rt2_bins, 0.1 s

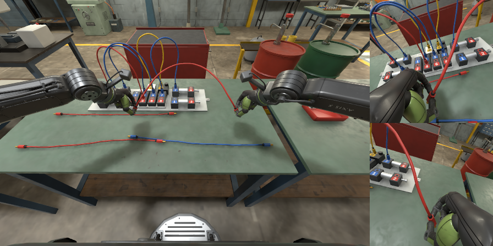R 502 -207 133, -3 34 -94, 97 -22 -11, 3, tips 17 34 107, 18 58 108, 6 45 62, -11 43 56, -22 42 50. L 507 203 137, -2 -34 -94, -97 -22 10, 3, tips 17 -34 107, 19 -58 108, 7 -45 62, -10 -43 55, -22 -43 50. Base. Head 0 49. Camera 101 0 527, 66 0 -75, 0 -100 0

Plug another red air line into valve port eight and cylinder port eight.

0 129 137 131 135 121 117 255 128 128 128 128 128 128 128 128 128 128 128 128 128 128 128 128 119 130 121 123 140 255 128 128 128 128 128 128 128 128 128 128 128 128 128 128 128 128 128 128 128 128
